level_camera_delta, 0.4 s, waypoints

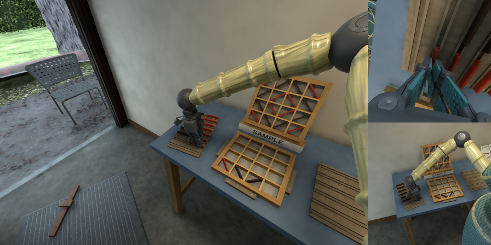R 39 569 535, 18 98 -9, 45 0 89, 6. Base. Camera 607, -3 64 77, 100 4 0

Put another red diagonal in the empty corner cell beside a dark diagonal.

R500484500500500500494 B499500500
